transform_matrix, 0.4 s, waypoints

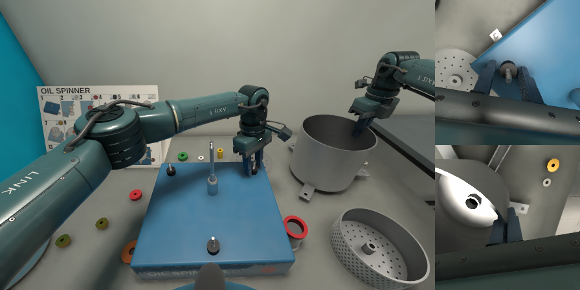R 575 -476 160, 0 -3 -100, 21 -98 3, 3. L 485 -123 105, -13 -11 -99, -64 77 0, 38. Base. Head -2 38. Camera 116 -3 484, 79 -3 -62, -3 -100 0
right matrix: 0.977 0.211 0.002 0.575 0.211 -0.977 -0.026 -0.476 -0.004 0.025 -1.000 0.160; gripper: 0.003
left matrix: -0.760 -0.637 -0.131 0.485 -0.628 0.771 -0.108 -0.123 0.170 0.000 -0.985 0.105; gripper: 0.038
base: 0.000 0.000 0.000
head: -0.034 0.665

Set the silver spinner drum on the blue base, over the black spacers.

right matrix: 0.977 0.212 -0.006 0.574 0.212 -0.977 0.010 -0.475 -0.004 -0.010 -1.000 0.168; gripper: 0.000
left matrix: -0.760 -0.637 -0.130 0.485 -0.628 0.771 -0.109 -0.123 0.170 -0.001 -0.986 0.105
